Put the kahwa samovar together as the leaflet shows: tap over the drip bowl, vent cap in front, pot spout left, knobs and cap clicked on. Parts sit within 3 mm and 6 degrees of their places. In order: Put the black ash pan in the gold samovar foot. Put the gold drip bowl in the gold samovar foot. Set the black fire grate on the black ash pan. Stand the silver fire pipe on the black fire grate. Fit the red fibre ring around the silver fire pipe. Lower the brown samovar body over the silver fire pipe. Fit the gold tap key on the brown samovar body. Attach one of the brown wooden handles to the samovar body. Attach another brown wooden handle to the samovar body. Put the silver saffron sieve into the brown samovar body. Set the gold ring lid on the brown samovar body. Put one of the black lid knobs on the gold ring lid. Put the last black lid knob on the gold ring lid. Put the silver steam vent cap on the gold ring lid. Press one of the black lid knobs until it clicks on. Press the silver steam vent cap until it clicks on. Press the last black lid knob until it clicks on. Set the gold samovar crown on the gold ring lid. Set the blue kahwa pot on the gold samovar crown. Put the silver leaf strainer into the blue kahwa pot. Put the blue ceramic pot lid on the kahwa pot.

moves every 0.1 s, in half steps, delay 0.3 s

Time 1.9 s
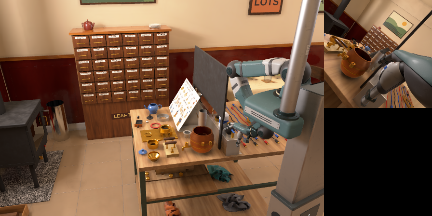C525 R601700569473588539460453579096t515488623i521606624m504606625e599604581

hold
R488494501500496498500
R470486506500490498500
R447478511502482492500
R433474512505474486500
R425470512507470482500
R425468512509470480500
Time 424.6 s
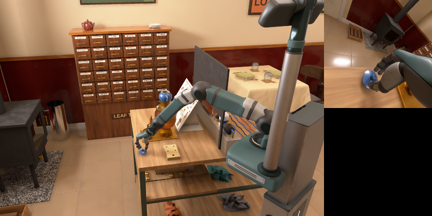C525 R469735591500600500413500550031t515524624i521569625m504569625e550621548

hold
hold
Rt500506500i500494500m500495500
Rt500502500i500498500m501500500
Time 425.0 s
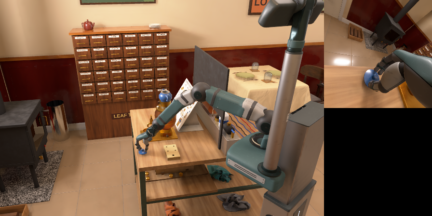C525 R469737591500600500413500550031t515524624i521569625m504569625e550622548

Rt500506499i500497499m500499500
Rt500504500i500495500m500495500
Ri500496500m500496500
Rt500502500i500496500m500495500
Rt500503500i500496500m500495500
Rt500503500
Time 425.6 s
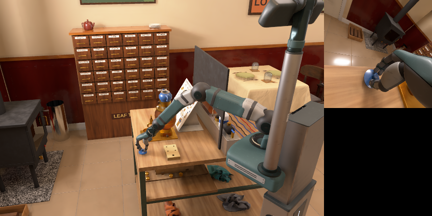C525 R469737591500600500413500550021t515530624i521565625m504566625e550622548

Rt500501500i500499500m500499500
Rt500503499i500498499m500499499
Rt500507498i500495498m500498499
Rt500504499i500497499m500499500
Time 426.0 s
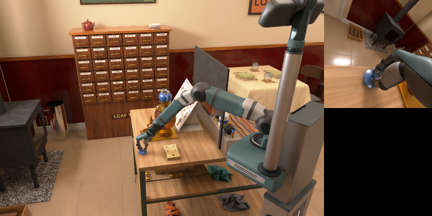C525 R469737591500600500413500550013t515533624i521560625m504560625e550622548

Rt500502499
Rt500503499i500497499
Rt501505499i500496499m500499500
R500492500
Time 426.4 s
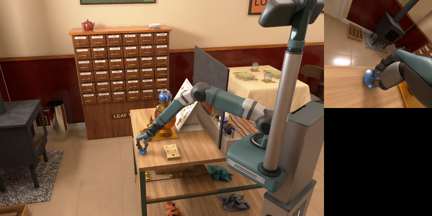C525 R469737591500600500413500550010t515534624i521559625m504559625e550622548

R500482500
R500472500t501505499i499495499
R500466500m500498499
R500466500t501506498
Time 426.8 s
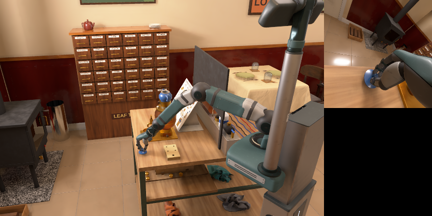C525 R469736591500600500413500550010t515534624i521559625m504559625e550622548

R502472500500500500500t501507498i500494498
R500484500
R500494500
hold
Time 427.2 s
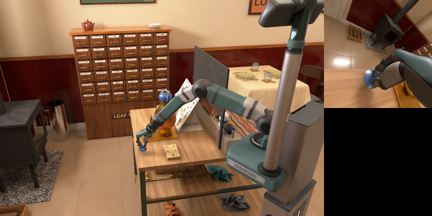C525 R469730591500600500413500550009t515534624i521559625m504558625e551617548

hold
R507480510500502500500t501507498i499494498m500498499
R515456523500504500500t501508498
R522430535500508500500
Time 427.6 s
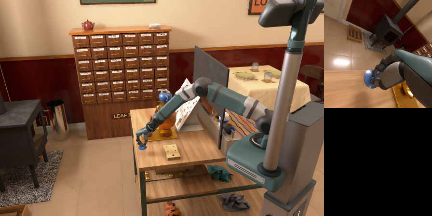C525 R469728591500600500413500550009t515535624i521558625m504558625e552616547

R530416544500510500500
R533408550500510500500i500493498
R533404550500510500500
R533402552500510500500
